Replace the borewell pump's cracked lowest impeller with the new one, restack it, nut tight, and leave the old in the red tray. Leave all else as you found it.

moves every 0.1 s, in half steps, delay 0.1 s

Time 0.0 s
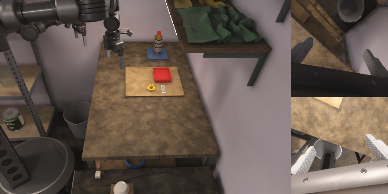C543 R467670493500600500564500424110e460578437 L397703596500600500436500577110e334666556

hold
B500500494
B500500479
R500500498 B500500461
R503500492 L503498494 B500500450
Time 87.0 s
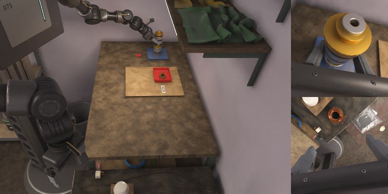C543 R451670343500600500460500408110e397578325 L531712622577563506508500400058e421654594

hold
L498494500
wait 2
L498500500
L498506500
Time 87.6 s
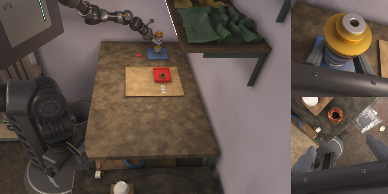C543 R450670343500600500460500408110e397578325 L531712622577563506508500400058e421654594

L498510500
L498510498
L498510498
L498510498
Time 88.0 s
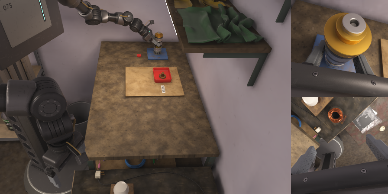C543 R451670343500600500460500408110e397578325 L531715622577563506508500400058e422654593

L498510500
L498508500
hold
hold
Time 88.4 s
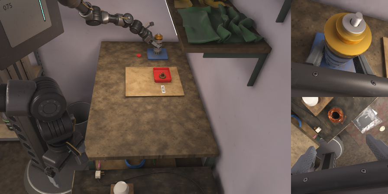C543 R450670343500600500460500408110e397578325 L531718622577563506508500400058e423655592

hold
L498498500500500500518
hold
hold
hold
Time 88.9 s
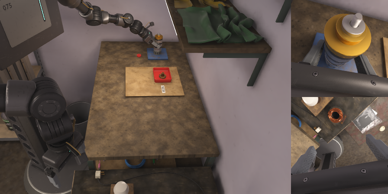C543 R450670343500600500460500408110e397578325 L531717622578563506508500400076e423655592

hold
hold
hold
hold
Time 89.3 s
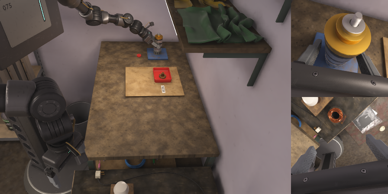C543 R450670343500600500460500408110e397578325 L531717622577563506508500400076e423655592

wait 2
L494494499e490506497
L484488498
L468474497
L448458497
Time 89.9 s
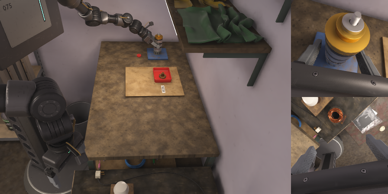C543 R450670343500600500460500408110e397578325 L529716622577563506508500400076e418656593

L436454493492494501500
L439464491480480502500
L449486491463462506500e458524479
L463510488447442508500
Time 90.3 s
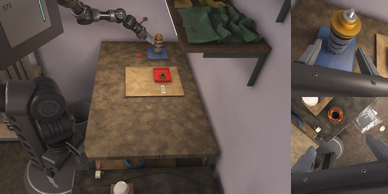C543 R450670343500600500460500408110e397578325 L518708621576564507514494401076e407656595

L471524487435428509500
L473530485432422511500
L473528487434418511500e526542448
L471526489438414514500e538538446
